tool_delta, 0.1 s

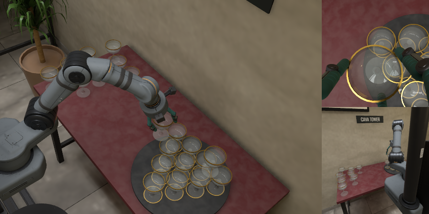R 98 1157 958, 27 91 31, 95 -21 -22, 90. Base. Camera 1416, 6 75 66, 100 -8 0

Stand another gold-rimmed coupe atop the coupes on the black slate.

R472547491499500500487 B500500500
